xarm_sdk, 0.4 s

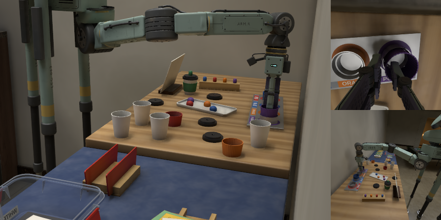R 849 -52 61, 0 -12 -99, 0 -99 12, 15. Base. Camera 917 -1405 445, -28 91 -30, 95 30 3
arm.set_servo_cartesian([848.9, -51.9, 60.9, 172.8, 0.2, 0.1])
arm.set_gripper_position(106)
base.move(0.0, 0.0, 0.0)

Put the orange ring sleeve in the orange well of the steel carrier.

arm.set_servo_cartesian([841.4, -83.4, 94.4, 172.9, 0.1, 0.1])
base.move(-0.1, -0.1, 0.0)
